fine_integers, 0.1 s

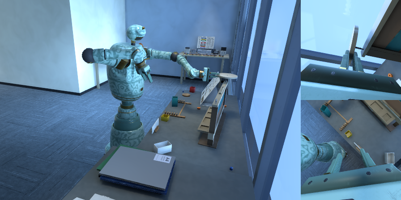R 326 -332 382, 25 40 -88, 84 -54 -1, 56. L 783 142 353, 99 15 -1, -1 0 -100, 11. Base. Camera 786 -1632 744, -30 89 -35, 95 33 2
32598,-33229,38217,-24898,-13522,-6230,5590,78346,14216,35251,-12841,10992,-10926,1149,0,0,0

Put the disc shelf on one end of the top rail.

32568,-33212,38229,-24900,-13527,-6236,5590,78083,14193,35166,-12688,10866,-11003,0,-3,-11,4
